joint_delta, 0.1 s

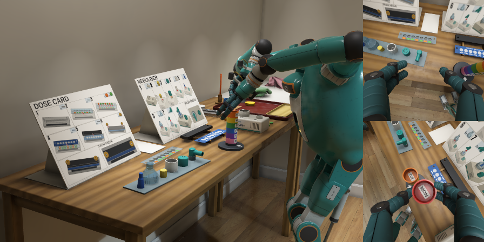R joints 80 25 -49 125 52 -105 149, 390 63 210, 43 31 -85, 62 -79 3, 38, tips 0 -27 145, 12 28 147, -12 28 146. L joints 45 111 -39 130 -97 37 -60, 451 342 203, 58 -21 -79, -34 -94 0, 65, tips 0 42 146, 12 -40 147, -12 -40 147. Torso joints 466. Base. Camera 527 2021 602, 5 -97 -25, -100 -6 3

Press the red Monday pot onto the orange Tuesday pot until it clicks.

R524443470461475497536485t500529488i500476492m500476492 L501500501501500500501501t500500500i500499500m500500500 B500500500
